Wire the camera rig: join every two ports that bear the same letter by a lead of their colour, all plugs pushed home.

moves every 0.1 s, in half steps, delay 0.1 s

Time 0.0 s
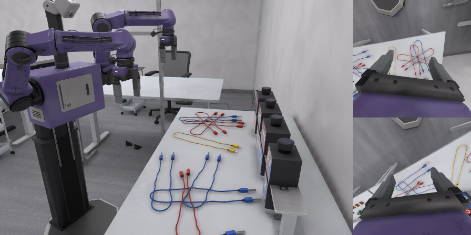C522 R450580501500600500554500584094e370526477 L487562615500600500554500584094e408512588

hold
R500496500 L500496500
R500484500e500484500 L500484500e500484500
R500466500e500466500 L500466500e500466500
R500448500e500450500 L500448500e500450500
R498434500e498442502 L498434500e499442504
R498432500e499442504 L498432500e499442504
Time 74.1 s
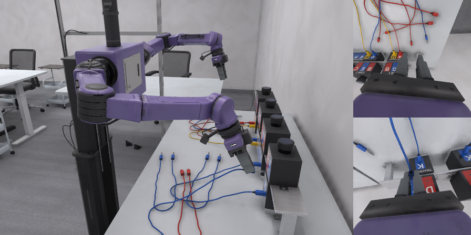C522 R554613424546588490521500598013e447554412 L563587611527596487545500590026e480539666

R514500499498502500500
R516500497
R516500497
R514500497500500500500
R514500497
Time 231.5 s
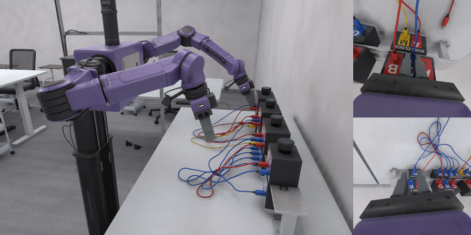C522 R523586427531595501496500600026e427551409 L596613573544589490522500598013e514531627

hold
hold
hold
hold
hold
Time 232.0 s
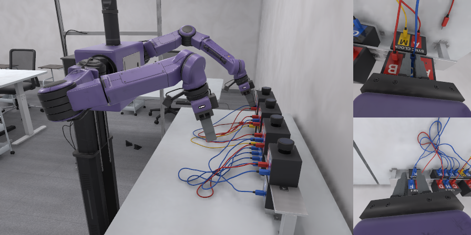C522 R523587427530595501496500600026e427551408 L596613573544589491521500598013e514530628

L503508497
L498508500
R506502499 L496508501
hold
hold
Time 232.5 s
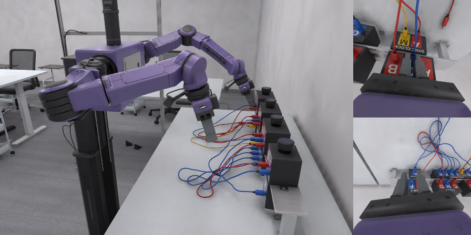C522 R524587426530595501496500600026e427551408 L596613573544589491521500598013e514529628

R502500502
hold
hold
L500500500500500500500
hold
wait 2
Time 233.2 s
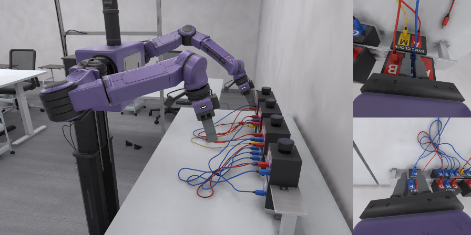C522 R524587427530595501496500600026e428551409 L596613573545589490522500598013e514529628

L500500500500500500513
hold
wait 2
L492494502500500502500
L477478505
L463474518500498502500
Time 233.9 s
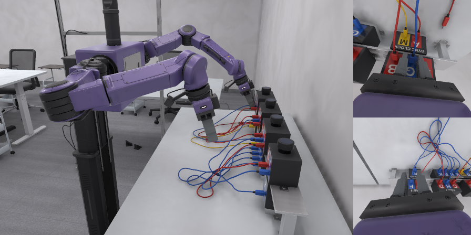C522 R524587427530595501496500600026e428551409 L596613573545589490522500598026e514529628

L458490542500494502500
L465524567500488500500e474502551
L479564584500484500500
L491592594500482500500
L500606596500482500500
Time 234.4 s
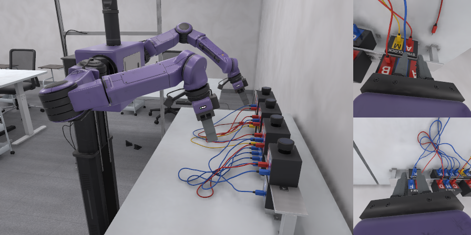C522 R524587427530595501496500600026e428551408 L589614582545589493516500599026e509527636

L502604587500484498500e502544520
L500594567500486498500e505544513
L497574546
L499544525
hold
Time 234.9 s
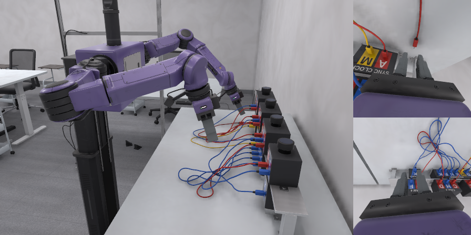C522 R524587427530595501496500600026e428551409 L589634598546589497506500600026e509536640

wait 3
L500500500
hold
hold
L500500498
hold
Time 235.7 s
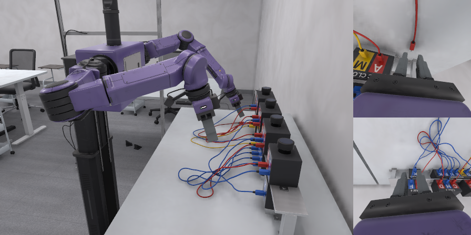C522 R524587427530595501496500600026e428551409 L589637599546589498505500600026e510537640

hold
hold
L500526500
L500550498
L500566498
L500562500
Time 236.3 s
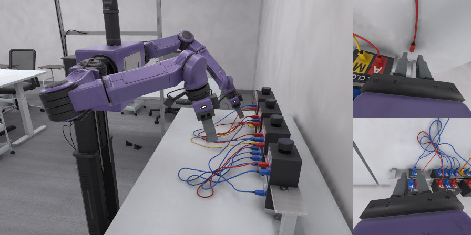C522 R524587427530595501496500600026e428551408 L589640599546589498505500600026e511538639

L500542500
L498522500500500498474
hold
hold
hold
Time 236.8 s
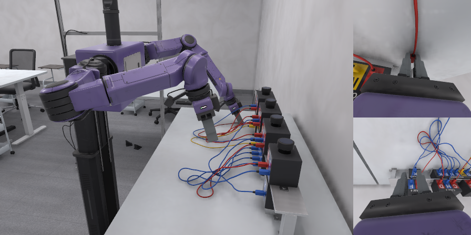C522 R524587427530595501496500600026e428551409 L589648599546589498505500600013e513542636

L500496500
R500500500 L500472500
L500438498500502500500e482472522
L498398490500506500500e470452533
L492368481500512500500e461442539
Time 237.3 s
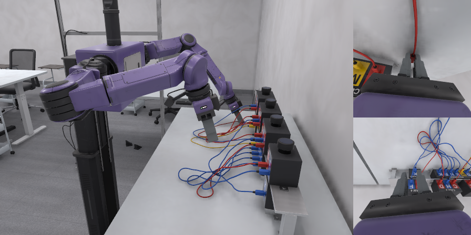C522 R525587427530595501496500600026e428551409 L589644599546589497505500600013e512540637

L488350472500516500500e455438540
L486348464500520500500e456442534
L491372449500520502500e472454514
L499406437500518502500
L518458443
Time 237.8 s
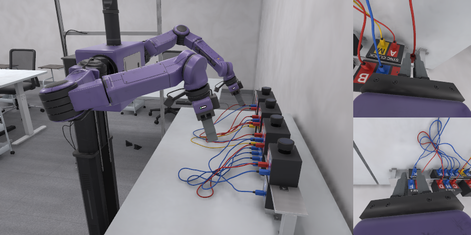C522 R524587427530595501496500600026e428551409 L587616593546588492516500599013e504529644

L538498459500506500500
L536516478
hold
hold
hold
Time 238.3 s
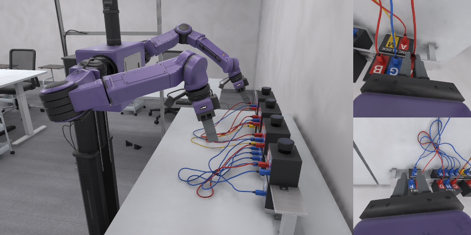C522 R525587426530595501496500600026e428551408 L592613585545589490521500598013e508528638

hold
hold
hold
hold
L502500500501500504500
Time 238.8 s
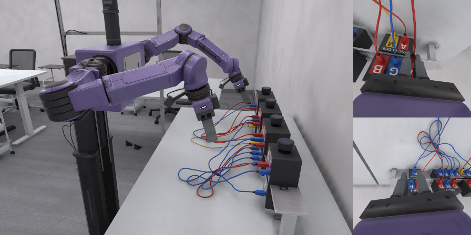C522 R524587426530595501496500600026e428551409 L592613585546589490521500598013e508528638

L505500497
L509500496
L513500495
L516500497
L516500497
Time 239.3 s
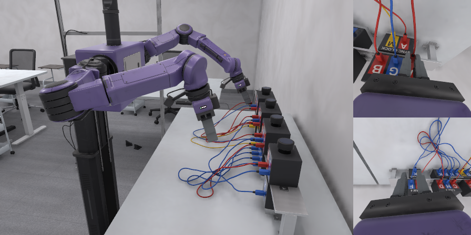C522 R524587427530595501496500600026e428551409 L594613585544589491521500598013e509528637

L514500497
L514500497
L516498497
L520498496
R502502498 L522498495
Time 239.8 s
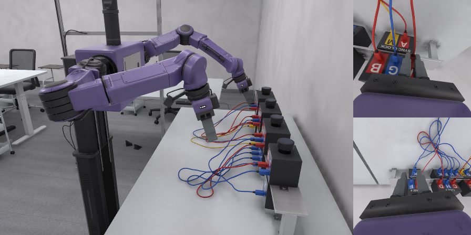C522 R524587427530595501496500600026e428551409 L596613584543590491521500598013e511529634

L523500493
L523498493
L529500492
L533500491
L535500491
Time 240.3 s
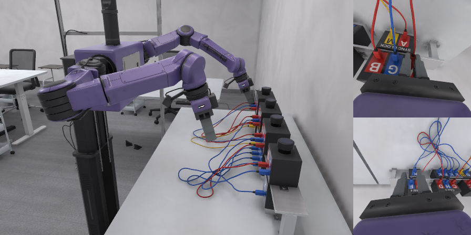C522 R523586427530595501496500600026e427551409 L597613584542590491521500598013e512530632

L537500490499502494500
L508506498500500500500
L508502498500500498500
hold
hold
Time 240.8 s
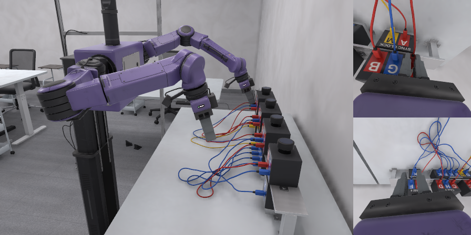C522 R523587427530595501496500600026e427551409 L598613584542590491521499598013e512530632

hold
L509502496
R506502501 L509502496497500497500
L505500497
L498498498
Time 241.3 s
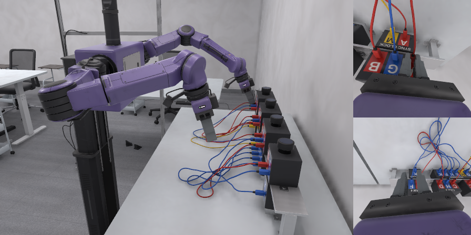C522 R524587427530595501496500600026e427551408 L598613584542590492521499598013e512530632

L496498499499500496500
hold
hold
L496498499
hold
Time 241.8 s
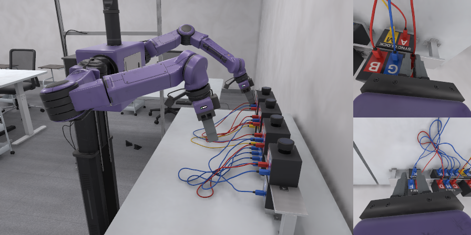C522 R525587427530595501496500600026e428551409 L598613584544589491521499598013e511529633

hold
L498498500500500500500
hold
hold
hold
L498500500
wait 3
L498500500500500500513
hold
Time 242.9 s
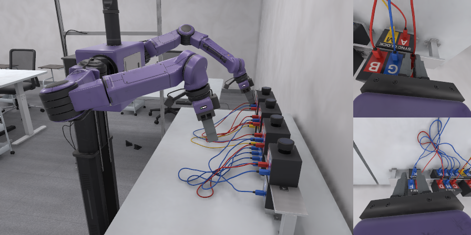C522 R525587427530595501496500600026e428551409 L598613584544589491521499598013e511529633

L498496500
L484478503
L465456508498502502500
L438430528501508506500
L417416551502516510500e429476587
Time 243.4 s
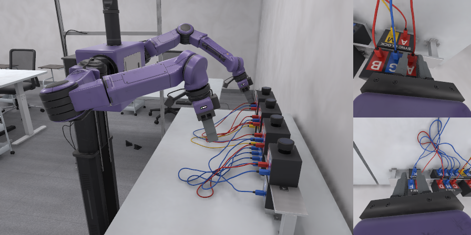C522 R525587427530595501496500600026e428551409 L596611584544589491521500598026e510527635

L403410574503522514500e412492605
L398410587504526518500e403510609
L397414594504528520500
L398418596506528519500
L411444582505524515500
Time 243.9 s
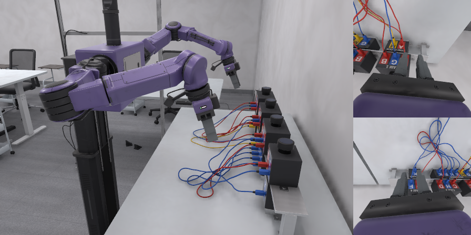C522 R524587427530595501496500600026e428551409 L578593598535593487534500594026e492525654

L428474566504518511500
L454498543
hold
hold
hold
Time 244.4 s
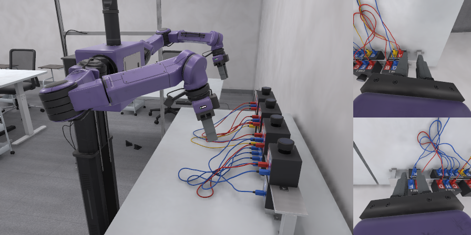C522 R524587427530595501496500600026e428551409 L564586611527595486545501589026e480534665

L498500500500500502500
hold
hold
hold
hold
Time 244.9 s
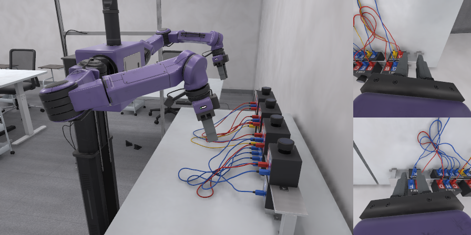C522 R524587427530595501496500600026e428551409 L564587611526595486545501589026e480534666

hold
hold
hold
R500500500 L500500500
hold
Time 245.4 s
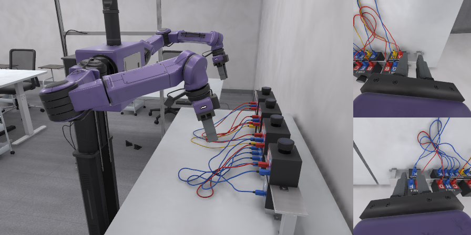C522 R524587427530595501496500600026e428551409 L564587611526595486545501589026e480534665

hold
hold
hold
hold
hold
